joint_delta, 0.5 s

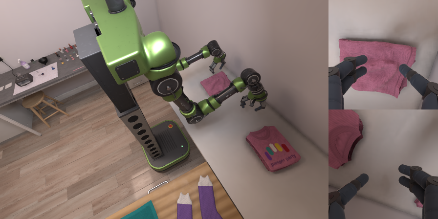R joints 9 14 111 -30 -96 -141, 542 -349 182, 0 0 -100, -52 85 0, 53, tips 0 -35 145, 12 35 147, -12 35 146. L joints -17 20 90 -10 -73 -165, 623 76 111, -3 1 -100, 100 -2 -3, 57, tips 0 37 145, 12 -36 146, -12 -37 147. Torso joints 654. Base. Camera -40 -626 1009, 12 54 -83, 89 -43 -15

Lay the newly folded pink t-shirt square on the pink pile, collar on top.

R396528431560558443505t500497500i500501500m500502500 L508530447513515487501t500501500i500499500m500500500 B500500500
